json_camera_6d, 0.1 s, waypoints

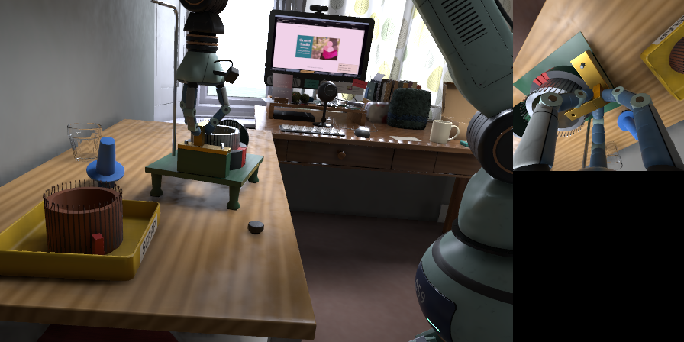R -116 -86 782, -8 95 31, -96 1 -27, 15, tips 0 -17 144, 12 7 144, -13 7 144. Base. Camera 320, 8 -95 -30
{"arm": {"position": [-0.116, -0.086, 0.782], "rotation": [0.263, 0.316, -0.912, -0.962, 0.009, -0.274], "gripper": 0.015, "thumb": [0.000, -0.017, 0.144], "index": [0.012, 0.007, 0.144], "middle": [-0.013, 0.007, 0.144]}, "base": [0.000, 0.000, 0.000]}

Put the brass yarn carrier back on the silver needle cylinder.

{"arm": {"position": [-0.116, -0.084, 0.782], "rotation": [0.263, 0.315, -0.912, -0.962, 0.010, -0.273], "gripper": 0.015, "thumb": [0.000, -0.019, 0.144], "index": [0.013, 0.008, 0.144], "middle": [-0.014, 0.008, 0.144]}, "base": [0.000, 0.000, 0.000]}
